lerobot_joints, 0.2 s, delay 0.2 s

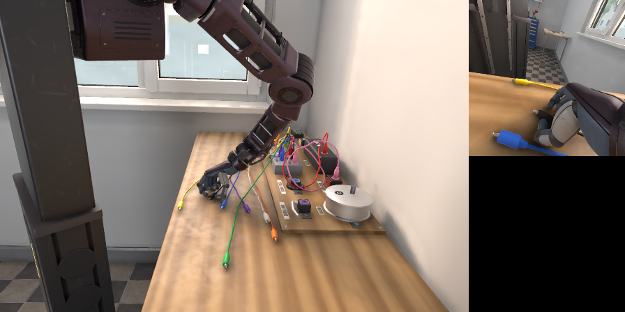R joints 56 16 -121 70 124 -50 -79, 259 -23 -1, -39 -22 -90, -49 87 0, 12, tips 15 22 90, 14 56 92, 5 37 61, -8 34 54, -18 33 48. Torso joints 819. Base. Camera -185 -641 420, 60 71 -36, 77 -64 3
{"j1.pos": 56.0, "j2.pos": 16.4, "j3.pos": -121.1, "j4.pos": 70.4, "j5.pos": 124.2, "j6.pos": -50.3, "j7.pos": -78.9, "grip.pos": 15, "thumb_x.pos": 14.8, "thumb_y.pos": 22.0, "thumb_z.pos": 90.3, "index_x.pos": 14.3, "index_y.pos": 56.4, "index_z.pos": 91.6, "middle_x.pos": 5.4, "middle_y.pos": 36.5, "middle_z.pos": 61.4, "ring_x.pos": -7.9, "ring_y.pos": 33.6, "ring_z.pos": 54.3, "little_x.pos": -18.1, "little_y.pos": 33.2, "little_z.pos": 47.9, "t1.pos": 819.3, "forward.pos": 0.0, "left.pos": 0.0, "turn_left.pos": 0.0}

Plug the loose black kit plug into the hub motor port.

{"j1.pos": 55.6, "j2.pos": 16.1, "j3.pos": -120.9, "j4.pos": 69.5, "j5.pos": 124.3, "j6.pos": -50.7, "j7.pos": -79.3, "grip.pos": 15, "thumb_x.pos": 14.9, "thumb_y.pos": 21.9, "thumb_z.pos": 90.0, "index_x.pos": 14.2, "index_y.pos": 56.6, "index_z.pos": 91.3, "middle_x.pos": 5.5, "middle_y.pos": 36.7, "middle_z.pos": 62.0, "ring_x.pos": -8.0, "ring_y.pos": 33.5, "ring_z.pos": 54.7, "little_x.pos": -17.3, "little_y.pos": 32.4, "little_z.pos": 50.1, "t1.pos": 819.2, "forward.pos": 0.0, "left.pos": 0.0, "turn_left.pos": 0.0}
